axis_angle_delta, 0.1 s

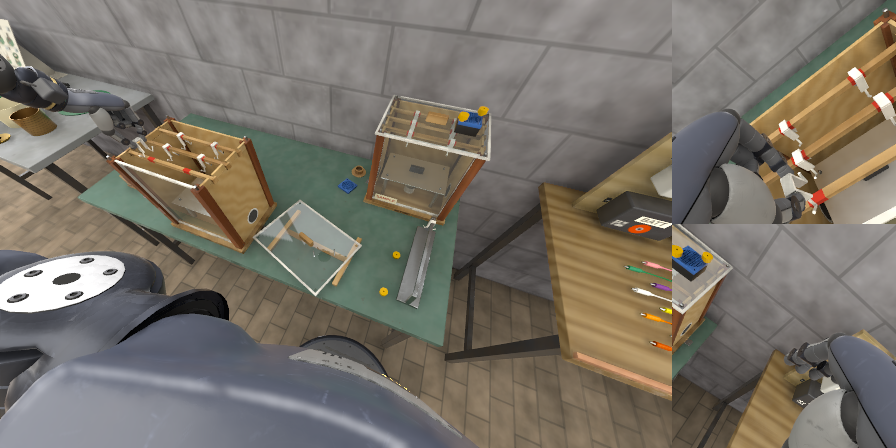R 496 -355 1274, 0 0 -100, 100 0 0, 96, tips 15 -12 123, 21 106 124, 4 106 125, -13 107 122, -28 104 102. L 386 654 1073, 0 0 -100, -100 2 0, 5, tips 16 -33 124, 16 -60 125, 6 -45 63, -10 -43 56, -22 -41 51. Base. Head 21 56. Camera 116 25 1418, 52 20 -83, 36 -93 0

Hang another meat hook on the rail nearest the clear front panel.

right thumb: 0.0 0.0 0.0
left position: -0.1 0.0 -0.2; rotation: 0.74 -0.33 0.58 0.9; gripper: 0.0; thumb: 0.1 -1.2 -0.4; index: 0.2 1.1 -0.4; middle: 0.0 0.0 0.0; ring: 0.0 0.0 0.0; little: 0.0 0.0 0.0
base: 0.0 0.0 0.0
head: -0.1 0.0
